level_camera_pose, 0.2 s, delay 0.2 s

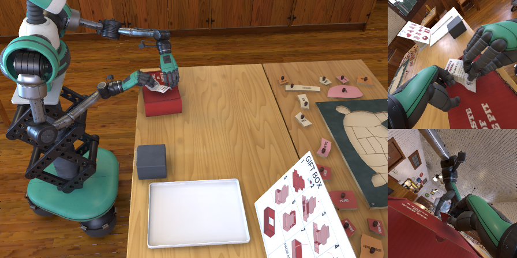R -204 978 1427, 87 47 17, 46 -88 10, 0, tips 16 44 124, 20 56 125, 3 51 122, -12 47 119, -28 53 110. L -133 989 1442, 3 100 2, -26 -1 97, 34, tips 15 -21 124, 21 -68 125, 4 -72 125, -12 -73 121, -27 -75 109. Base. Camera 1892, 0 66 75, 100 1 0
R449745607587547517546412510000t500500500i500500500m500500500r500500500l500500500 L467747610503600502474499597034t500500500i500500500m500500500r500500500l500500500 B500500500

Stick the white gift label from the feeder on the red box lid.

R449745607587547518546412511000t501528485i500477489m502493497r500501500 L467751610503600501474499597038i500493501
